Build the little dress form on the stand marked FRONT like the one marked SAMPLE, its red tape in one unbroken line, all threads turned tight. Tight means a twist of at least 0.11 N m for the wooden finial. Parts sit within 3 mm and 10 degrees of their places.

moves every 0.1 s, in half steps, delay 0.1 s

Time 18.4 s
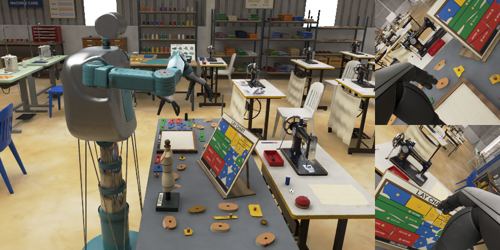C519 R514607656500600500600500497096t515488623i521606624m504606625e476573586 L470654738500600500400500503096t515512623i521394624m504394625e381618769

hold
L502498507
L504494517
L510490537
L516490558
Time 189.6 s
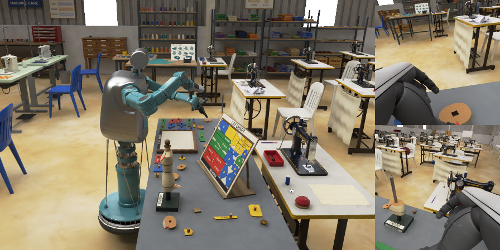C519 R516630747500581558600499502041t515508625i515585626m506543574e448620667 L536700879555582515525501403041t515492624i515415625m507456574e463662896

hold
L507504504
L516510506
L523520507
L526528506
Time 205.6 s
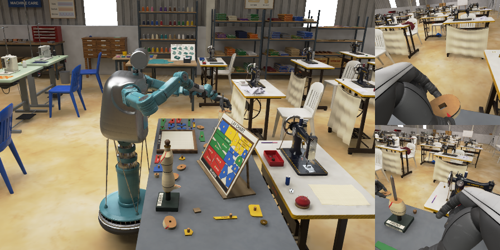C519 R516630747500581558600499502041t515508625i515585626m506543574e448620667 L576678848533582453416502445025t515483624i515430625m507456565e474651888

L493396465498538499500t501489499i501510498e517448499
L493398465500540500500t501488499i501511498
L493400462500542500500t501492499i501508499m500500499
L491404458500542500500t501496499i501505499
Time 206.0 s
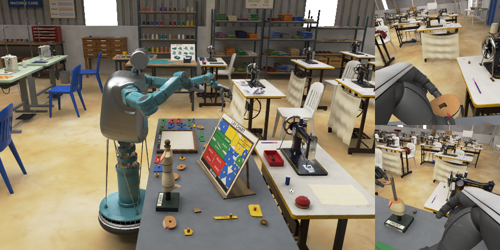C519 R516630747500581558600499502041t515508625i515585626m506543574e448620667 L574656840519582445405501470024t515482624i515430625m507455563e478640888

L488408456500542500500m500501501
L485414453500542500500m500501502
L484430455500538500500
L484450457502530501500
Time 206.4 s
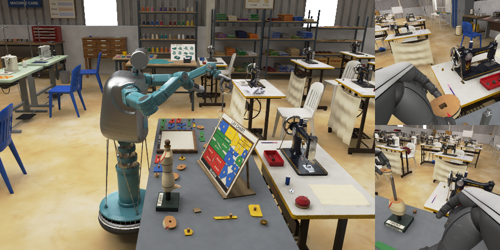C519 R516630747500581558600499502041t515508625i515585626m506543574e448620667 L570637831501582442400501500025t516483624i515430625m507456564e483628880

L486474470502520501500
L490492481500510500500
hold
hold
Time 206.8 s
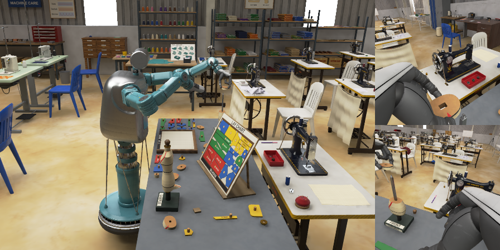C519 R516630747500581558600499502041t515508625i515585626m506543574e448620667 L567630824491582443401501516025t516483624i515430625m507456565e485622873

hold
hold
L497502495
L495504488501498498500
L493508481503496500500
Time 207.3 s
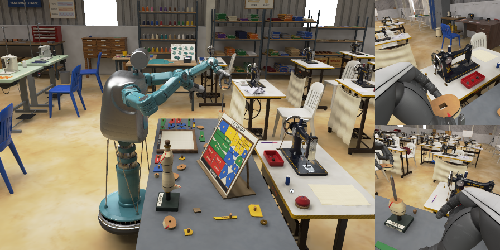C519 R516630747500581558600499502041t515508625i515585626m506543574e448620667 L567630823491582443401501516025t516483624i515430625m507456565e485623874

L488512477
L486514473502496501500
L488514474
L491510482502498501500
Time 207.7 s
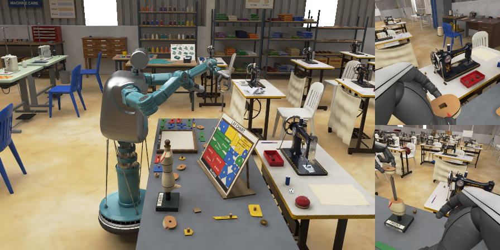C519 R516630747500581558600499502041t515508625i515585626m506543574e448620667 L565632818493583444401501514025t516483624i515430625m507456565e484626875

L495508488
L497510495
L500512497
L500512500
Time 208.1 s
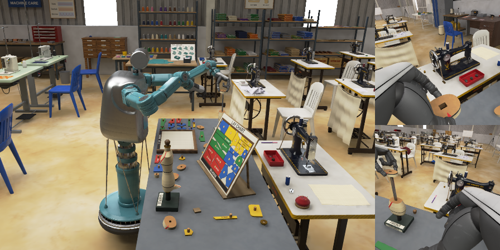C519 R516630747500581558600499502041t515508625i515585626m506543574e448620667 L563635815493583445401500513025t516483624i515430625m507456565e484628875

L500514500
L500516500
L500520500
L500530500
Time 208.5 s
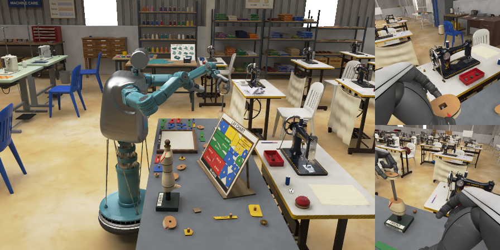C519 R516630747500581558600499502041t515508625i515585626m506543574e448620667 L563638815493583445401500513025t516483624i515430625m507456565e484630875

L502542501
L500560500e490532515
L499576502
L499584502
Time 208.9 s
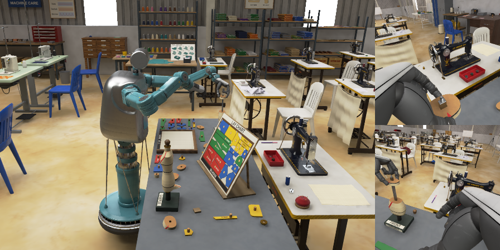C519 R516630747500581558600499502041t515508625i515585626m506543574e448620667 L563646815493583445401500513025t516483624i515430625m507456565e483635877

L500582500
L500570500
L500556500501498498500
L500538500
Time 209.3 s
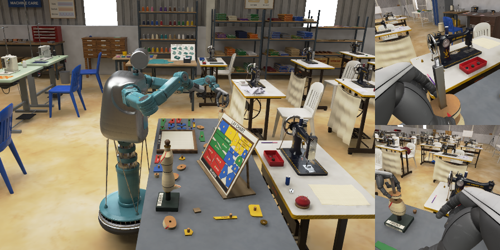C519 R516630747499581558600499502041t515508625i515585626m506543574e448620667 L563663816493583445401500513025t516483624i515430625m507456565e481644878

L500524500t500496500i500504500m500500501
L500512500t500499500i500501500
Lt500501500i500499500m500500499
Lt500501500m500500499
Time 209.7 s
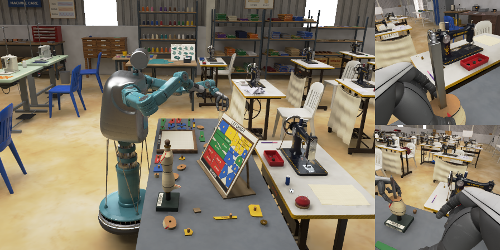C519 R516630747500581558600499502041t515508625i515585626m506543574e448620667 L563669816494583445401501512025t516483624i515430626m507456565e480647878

Lt500502500i500498500
Lt500503500i500497500
Lt500505500i500493500m500500502
Lt500503500i500493500m500501505
Lt500501500m500500506
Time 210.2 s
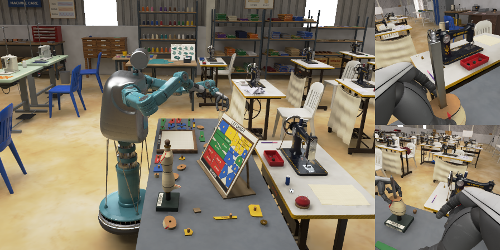C519 R516630747500581558600499502041t515508625i515585626m506543574e448620667 L563669816494583445401500512033t516488624i515423626m507456566e480647878

Lt500499500m500500506
Li500499500m500500505
hold
hold
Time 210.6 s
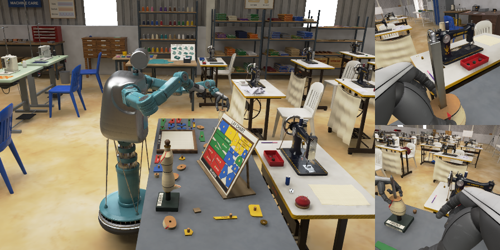C519 R516630747500581558600499502041t515508625i515585626m506543574e448620667 L563669816494583445401501512034t516487624i515420626m507457574e480647878

L498490509
L492478519500502500500
L476462535500506500500
L459450549500514500500
L449446554503530500500
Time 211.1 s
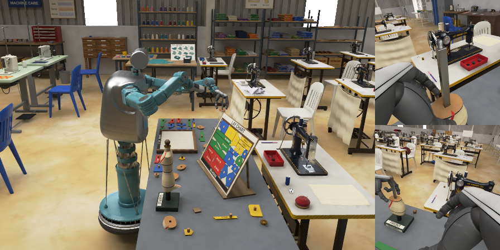C519 R516630747499581558600499502041t515508625i515585626m506543574e448620667 L561665819493583445401501514034t516487624i515420626m507457574e479646882

L445448553504544498500t499502500i500497500
L444454550504552498500
L444460547503556500500
L444462544503558500500t500501500
